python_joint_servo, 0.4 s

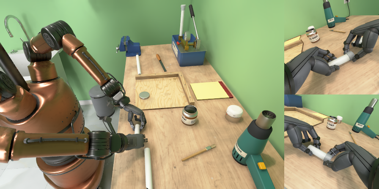R joints 60 59 49 91 -34 18 -5, 560 -276 18, -1 54 -84, 100 1 0, 20, tips 13 22 104, 19 55 105, 5 54 105, -8 34 51. L joints -44 74 -23 82 -29 -12 78, 561 -216 16, -1 -54 -84, -100 1 0, 14, tips 13 -26 104, 22 -53 105, 3 -52 105, -9 -34 51. Torso joints 148. Camera 612 -668 573, -3 78 -63, 100 -3 -7
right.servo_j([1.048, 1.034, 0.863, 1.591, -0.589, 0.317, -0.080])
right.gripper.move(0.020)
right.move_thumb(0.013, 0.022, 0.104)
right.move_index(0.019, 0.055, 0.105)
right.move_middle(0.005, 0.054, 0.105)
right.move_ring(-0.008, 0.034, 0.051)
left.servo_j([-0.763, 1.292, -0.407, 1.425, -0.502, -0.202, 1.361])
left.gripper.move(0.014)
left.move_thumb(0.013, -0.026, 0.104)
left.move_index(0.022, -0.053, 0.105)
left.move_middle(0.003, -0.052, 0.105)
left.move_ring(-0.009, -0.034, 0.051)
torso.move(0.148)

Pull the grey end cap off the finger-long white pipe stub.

right.servo_j([1.060, 1.040, 0.873, 1.576, -0.589, 0.334, -0.094])
right.gripper.move(0.005)
right.move_thumb(0.020, 0.067, 0.075)
right.move_index(0.016, 0.027, 0.092)
right.move_middle(0.004, 0.031, 0.092)
right.move_ring(-0.008, 0.034, 0.048)
left.servo_j([-0.755, 1.285, -0.409, 1.440, -0.506, -0.211, 1.355])
left.gripper.move(0.001)
left.move_thumb(0.020, -0.071, 0.073)
left.move_index(0.016, -0.025, 0.091)
left.move_middle(0.004, -0.031, 0.092)
left.move_ring(-0.009, -0.035, 0.048)
